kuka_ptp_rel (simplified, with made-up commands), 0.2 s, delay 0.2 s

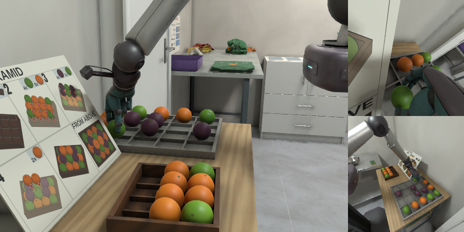R joints 3 66 17 79 100 -47 -57, 654 -13 903, 0 0 -100, 54 -84 0, 47, tips 15 16 124, 24 78 125, 7 78 125, -10 40 60, -21 40 55. Torso joints 831. Base. Camera 306 929 1205, 18 -95 -27, -98 -19 1

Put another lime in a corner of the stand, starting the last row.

PTP_REL {A1 0.32, A2 -1.43, A3 0.37, A4 0.38, A5 1.01, A6 -0.49, A7 -1.31}
GRIP(31.9)
SET_ring({ring_x 0.0, ring_y 0.9, ring_z -0.7})
SET_little({little_x -0.4, little_y 1.0, little_z -1.9})
